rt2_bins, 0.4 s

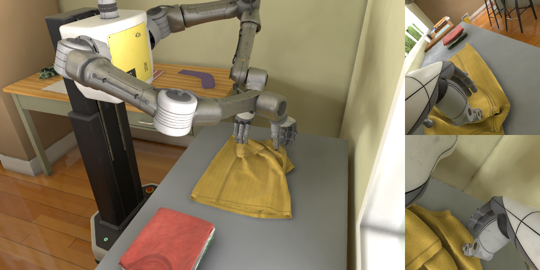R 672 99 45, 0 -1 -100, 29 96 -1, 35, tips 14 25 135, 25 76 135, 6 76 135, -11 76 131. L 524 89 46, 0 -2 -100, 0 100 -2, 34, tips 14 -25 134, 24 -76 135, 6 -76 135, -11 -77 131. Base. Camera 861 -892 700, -39 75 -53, 90 43 -5

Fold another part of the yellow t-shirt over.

0 128 128 113 128 128 128 171 128 128 128 128 128 128 128 128 128 128 128 128 128 128 114 128 128 128 170 128 128 128 128 128 128 128 128 128 128 128 128 128 128 128
